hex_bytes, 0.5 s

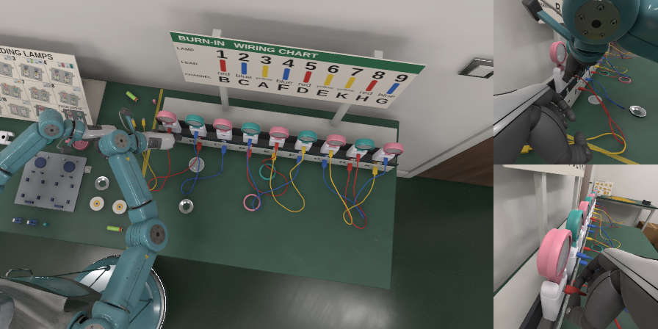R -244 1224 412, 8 86 51, 97 5 -25, 0, tips 15 35 106, 19 56 108, 6 45 63. L -401 1227 343, 35 79 -50, -82 0 -57, 12, tips 17 -28 106, 17 -66 108, 6 -44 74. Base. Camera 1357, 1 97 24, 100 -1 0

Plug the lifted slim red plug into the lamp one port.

8207FF818800800800FFF800800800800800800800800800800800800800800800E19800800800800800800800800800800800800
